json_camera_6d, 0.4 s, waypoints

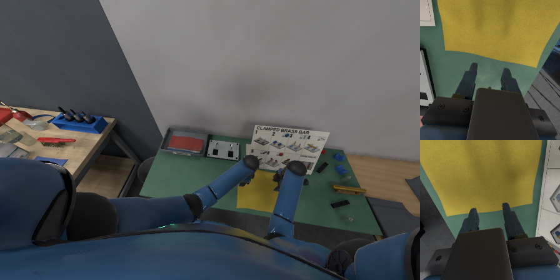R 380 256 800, 0 58 82, 14 -81 57, 46. L 184 234 816, 0 58 82, -14 81 -57, 47. Base. Head 9 54. Camera 1731, 0 -58 -81
{"right": {"position": [0.380, 0.256, 0.800], "rotation": [-0.990, -0.118, 0.083, 0.144, -0.808, 0.571], "gripper": 0.046}, "left": {"position": [0.184, 0.234, 0.816], "rotation": [0.989, 0.119, -0.082, -0.145, 0.807, -0.573], "gripper": 0.047}, "base": [0.000, 0.000, 0.000], "head": [0.150, 0.950]}

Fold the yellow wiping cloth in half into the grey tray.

{"right": {"position": [0.377, 0.256, 0.799], "rotation": [-0.990, -0.117, 0.085, 0.144, -0.809, 0.570], "gripper": 0.046}, "left": {"position": [0.182, 0.233, 0.816], "rotation": [0.989, 0.117, -0.085, -0.145, 0.807, -0.573], "gripper": 0.047}, "base": [0.000, -0.016, 0.000], "head": [0.150, 0.950]}
